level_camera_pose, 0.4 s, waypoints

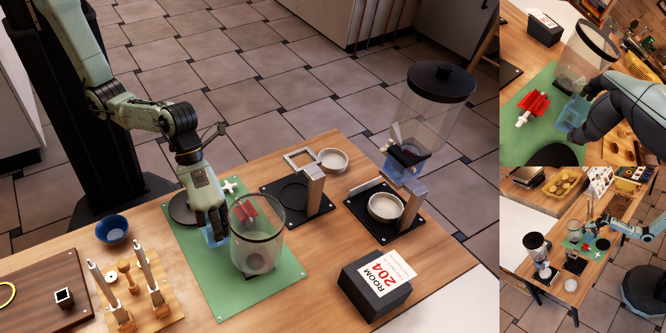R -87 781 562, 0 100 0, 42 0 -91, 85, tips 20 4 149, 31 108 150, 8 108 150, -14 48 80. Camera 878, 0 73 69, 100 0 0
R478695391500600500542500409085t500500500i500500500m500500500r500500500

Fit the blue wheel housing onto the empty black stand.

R478699391500600500542500409068t500509500i500489500m500489500
